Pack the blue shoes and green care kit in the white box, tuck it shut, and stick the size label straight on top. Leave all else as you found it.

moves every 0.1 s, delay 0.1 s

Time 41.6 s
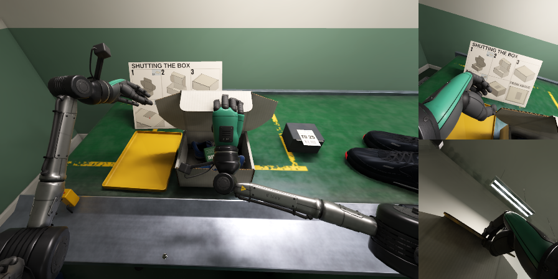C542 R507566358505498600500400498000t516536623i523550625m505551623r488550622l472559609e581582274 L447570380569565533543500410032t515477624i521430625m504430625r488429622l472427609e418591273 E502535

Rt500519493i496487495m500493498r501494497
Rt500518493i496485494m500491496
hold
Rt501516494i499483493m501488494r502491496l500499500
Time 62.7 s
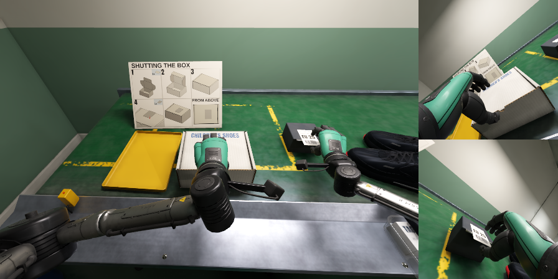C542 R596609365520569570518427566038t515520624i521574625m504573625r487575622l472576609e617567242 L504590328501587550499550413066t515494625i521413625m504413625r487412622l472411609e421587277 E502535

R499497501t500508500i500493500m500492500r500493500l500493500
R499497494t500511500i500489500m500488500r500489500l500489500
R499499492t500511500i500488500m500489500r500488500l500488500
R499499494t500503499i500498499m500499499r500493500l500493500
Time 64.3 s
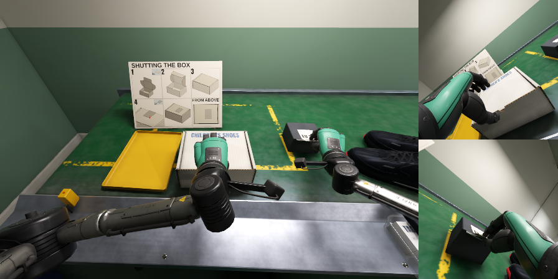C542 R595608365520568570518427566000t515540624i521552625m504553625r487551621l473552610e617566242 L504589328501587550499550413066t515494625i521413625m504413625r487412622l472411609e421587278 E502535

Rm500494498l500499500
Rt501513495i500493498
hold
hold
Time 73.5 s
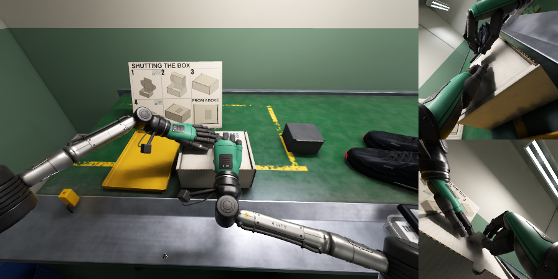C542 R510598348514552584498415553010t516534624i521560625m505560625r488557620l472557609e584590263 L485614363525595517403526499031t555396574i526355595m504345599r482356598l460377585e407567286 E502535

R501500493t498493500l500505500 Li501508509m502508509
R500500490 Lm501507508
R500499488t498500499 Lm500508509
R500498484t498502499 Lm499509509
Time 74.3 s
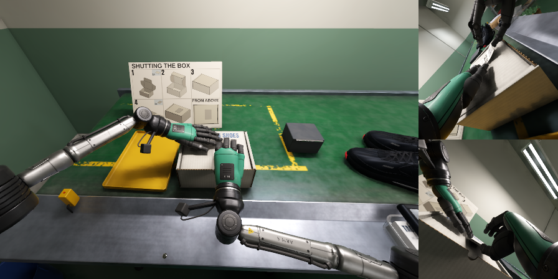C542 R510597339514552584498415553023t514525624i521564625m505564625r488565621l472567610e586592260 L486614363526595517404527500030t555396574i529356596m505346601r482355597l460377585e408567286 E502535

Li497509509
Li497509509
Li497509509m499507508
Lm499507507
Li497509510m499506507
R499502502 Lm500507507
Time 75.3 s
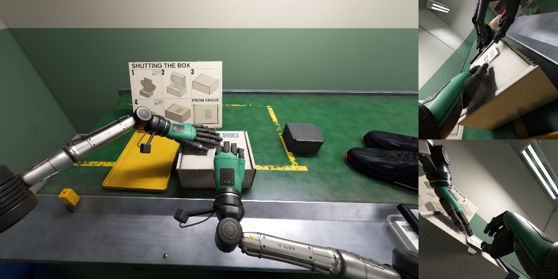C542 R510597336514552584498415553019t515529624i521564625m505564625r488565621l472567610e586592259 L486614362526595517404527500029t555396574i527357597m504347602r482355597l460377585e408567286 E502535

hold
R509497500i500501500 L498504501
R528489496 L498494500498499504500
R543485495500501502500t500495500i500506500m499505500r499505500l500505500e539480485 L501489496497499502500
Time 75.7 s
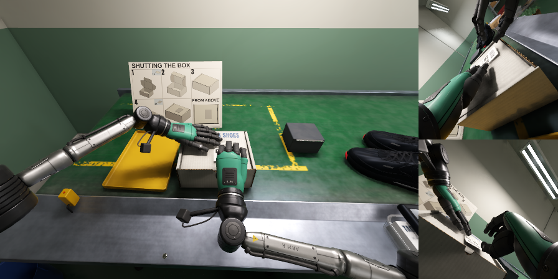C542 R513596335514552584498415553020t515529624i521564625m505564625r488565621l472567610e588591258 L486613362526595517403526500028t555396574i526358598m504349603r482355597l460377585e408567286 E502535

R549486500500502505500e539475484 L505489488496499500500
R549489507499504508500t500495500m500505500r500505500l500505500e534475484 L508493480496500497500i500504504m500497498
R549492512499505510500t500492500i500508500m500508500r500508500l500508500e530476484 L509498476496500495500i502494494m500494494
R550494514499505510500t500495500i500504500m500505500r500505500l500505500e527476484 L510502474495500495500i502493493m500494494
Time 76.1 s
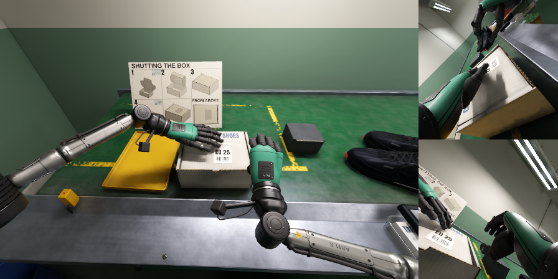C542 R533591336512554583508416553030t515524624i521570625m504569625r487570621l472572610e604582251 L488610355528595512404529498022t555396574i524366606m504352607r482355597l460377585e404566284 E502535

R550495515499505510500t500491500i500508500m500509500r500508500l500508500e524475484 L510503474495501495500i502493493m500496496
R550495515499506511500t500497500i500502500m500503500r500502500l500502500e521475485 L509502479496501495500i501496495
R551494515499506511500t500492500i500507500m500507500r500507500l500507500e519474486 L505500489
R541496512499505509500t500489500i500511500m500510500r500511500l500510499 L501500497
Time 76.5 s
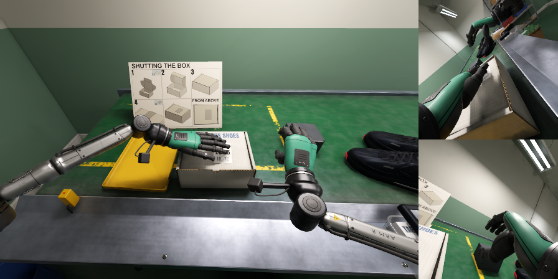C542 R558588343509557582527420553046t515516624i521577625m504578625r487578621l472580610e616568242 L492610345535594506406535497029t555396574i526357597m504347602r482355597l460377585e401569280 E502535

R521497506t500488500i500512500m500511500r500512500l501509499
R505499502
Rl501501500
hold
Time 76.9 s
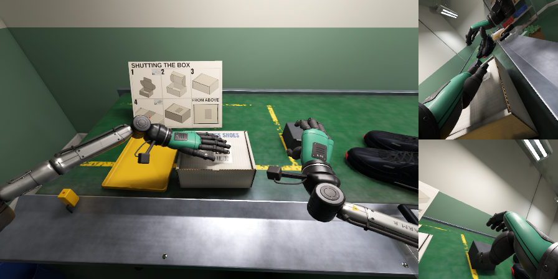C542 R563587344509558581532421553068t514505624i522589625m504589625r487589621l473589609e618565241 L492610345535594506406535497029t555396574i527357597m504347602r482355597l460377585e400568280 E502535

hold
R500500499l499502499
R500500498
hold
Rl500499501
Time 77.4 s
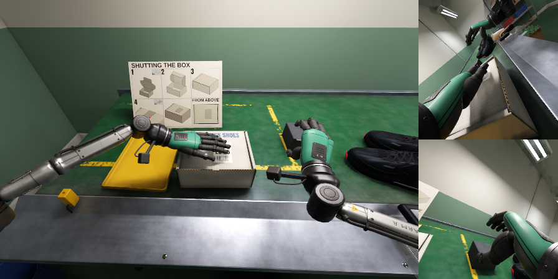C542 R563587344509558581532421552070t515504624i522589625m504589625r487590621l472591608e618565241 L492610345535594506406535497029t555396574i527357597m504347602r482355597l460377585e400568280 E502535

Rl501498501
Rl501498501
Rl500501500 L500501499
L500505497
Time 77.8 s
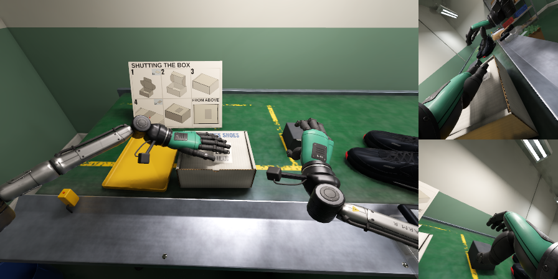C542 R563587344509558581532421552070t514504624i522589625m504589625r487590621l473590609e618565241 L492610345535594506406535497029t555396574i527357597m504347602r482355597l460377585e401568280 E502535

L499511496e499501498
L499514496
L499514498
L500514498
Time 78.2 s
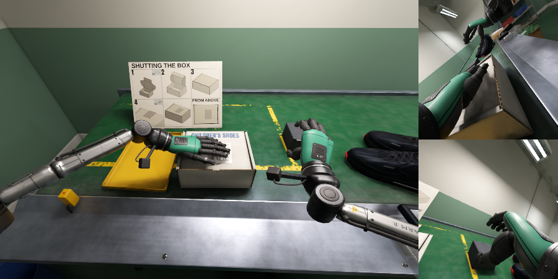C542 R563588344509557581532421552070t514504624i522589625m504589625r487590621l473591609e618565241 L492614344535594506406535497029t555396574i527357597m504347602r482355597l460377585e400569279 E502535

L500513499
L499511499i500501501r501501502
L500507499i500501502m500503504r501501502
L500497499i501501502
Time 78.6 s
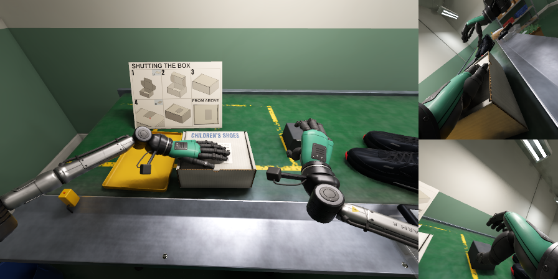C542 R563588344509557581532421552070t514504624i522589625m504589625r487590621l473591609e618565241 L492618344537593506407537497032t555396574i526355594m504344598r482353594l460377585e401572278 E502535

L498487499m501505506r501503504
L493485500i501502503
L486489501i500501501r500501501
L486499500m500499499
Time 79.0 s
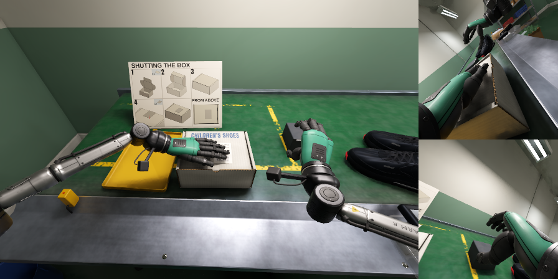C542 R563588344509558581532421552070t514504624i522589625m504589625r487590621l473591609e618565240 L489614344535593506407535497029t555396574i527356597m505348604r483355598l460377585e398569277 E502535

L491509499
L496515499
L498516500e502503500
L499512500
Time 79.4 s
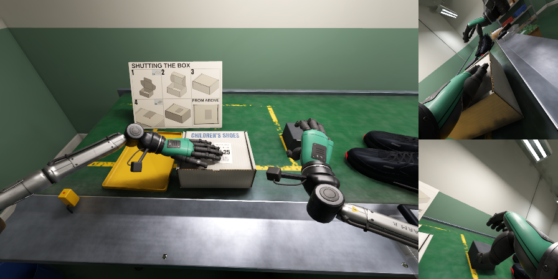C542 R563588344509558581532421552070t514504624i522589625m504589625r487590621l473591609e618565241 L486617344536593506407536497031t555396574i527356596m505345600r483354596l460377585e398571276 E502535

Lm499502503
L500497500m499503504
L502487502i499503504m499505505r500504504
L508484507m500504505r500504504
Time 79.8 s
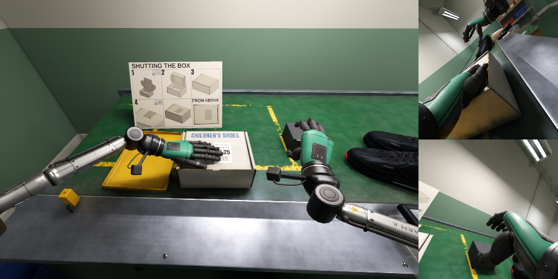C542 R563588344509558581532421552070t514504624i522589625m504589625r487590621l473591609e618565241 L486617344536593506407537497031t555396574i527356596m504345600r483354596l460377585e398570277 E502535

L514488511i500501501m500501501r500501501
L512498511i500500499m500499499r500499499
L508508508
L503514504i500499499r500499499
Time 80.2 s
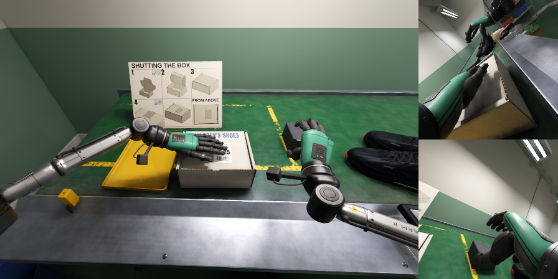C542 R563588344509558581532421552070t514504624i522589625m504589625r487590621l473591609e618565241 L490614348535594505406535497029t555396574i527358598m504347603r483356598l460377585e402569280 E502535

L500516500
L499512499m500501501
L499509499
Li501503503
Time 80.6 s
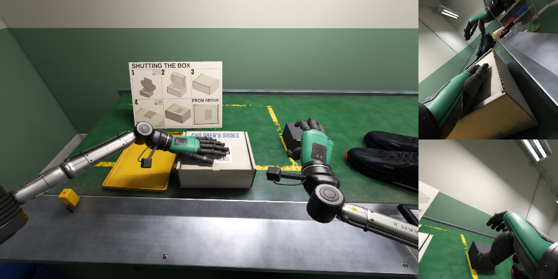C542 R563587344509557581532421552070t514504624i522589625m504589625r487590621l473591609e618565241 L491618349537593506407537497032t555396574i526355594m504343598r482353594l460377585e404572281 E502535

Li501503504m501505506r500503504
hold
Lm500506507r500504505
L500505499i501504505r500505506
L499495499m500507508
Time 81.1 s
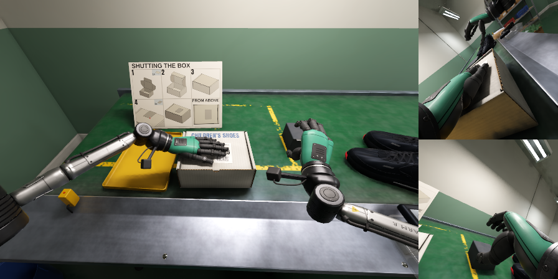C542 R563588344509557581532421552070t514504624i522589625m504589625r487590621l473591609e618565241 L491618349538592506408538497032t555396574i527354594m504344598r482353595l460377585e404572280 E502535

L498483499i501505505r500505506e494487503
L493474499499498502500i500503503m501506506r500504505e487484500
L485470497500496499500i500499499m500501501r500500499e481486493
L473473493500494497500i499497497m500497497r500498497e473489482
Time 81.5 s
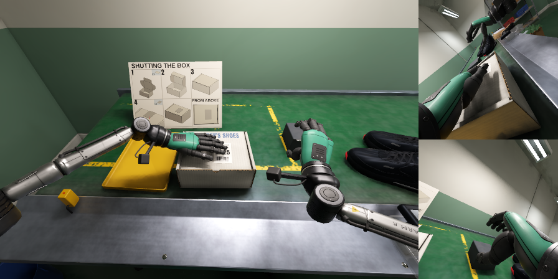C542 R563588344509558581532421552070t514504624i522589625m504589625r487590621l473591609e618565240 L490612348536593506407536496026t555396574i527359600m504351606r482358601l460377585e401568280 E502535

L464475491500491495500m500496496e468489473
L458478489500490494500m500497497r500498498e466488467
L456478488500489493500e467486464
L456479488500489493500m500499499e470483463
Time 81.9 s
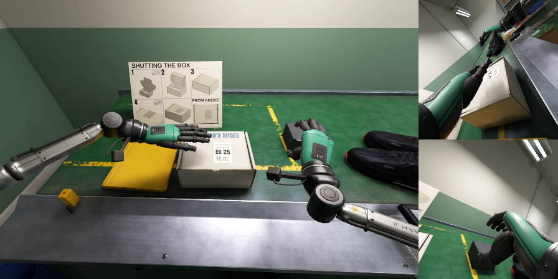C542 R563588344509557581532421552070t514504624i522589625m504589625r487590621l473591609e618565241 L476601345541591511411542485029t555396574i526357597m504347603r482356598l460377585e388563270 E502535

L456479489500489493500
L456478489500489494500
L458480489500490494500
L473487493500493496500
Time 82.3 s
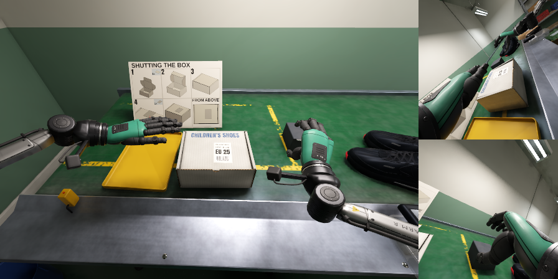C542 R563587344509557581532421552070t514504624i522589625m504589625r487590621l473591609e618565240 L457591341547586519419551471030t555396574i526356597m504347602r482355598l460377585e376555253 E502535

L490495497
hold
hold
hold
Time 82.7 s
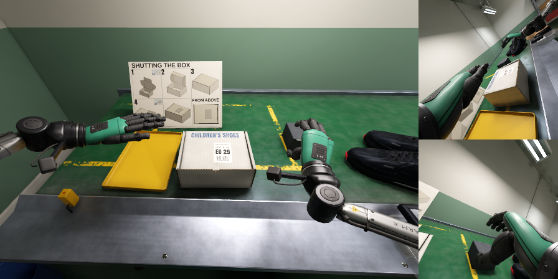C542 R563587344509558581532421552070t514504624i522589625m504589625r487590621l473591609e618565241 L450587339549584522423554466030t555396574i526356597m504347602r482355598l460377585e373550247 E502535

hold
hold
hold
hold
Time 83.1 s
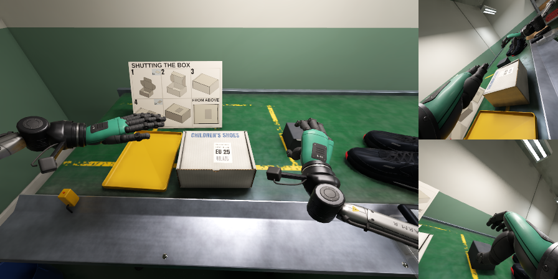C542 R563587344509558581532421552070t514504624i522589625m504589625r487590621l473591609e618565241 L450588339549584522423554466030t555396574i526356597m504347602r482355598l460377585e373550248 E502535

hold
hold
hold
hold
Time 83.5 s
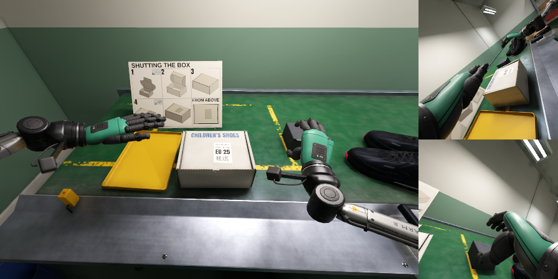C542 R563587344509558581532421552070t514504624i522589625m504589625r487590621l473591609e618565241 L450588339549584522423554466030t555396574i526356597m504347602r482355598l460377585e373550248 E502535

hold
hold
hold
hold
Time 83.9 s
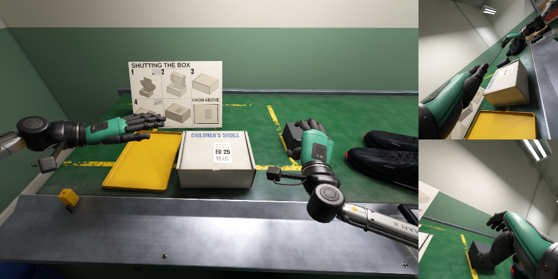C542 R563587344509558581532421552070t514504624i522589625m504589625r487590621l473591609e618565241 L450588339549584522423554466030t555396574i526356597m504347602r482355598l460377585e373550248 E502535

done
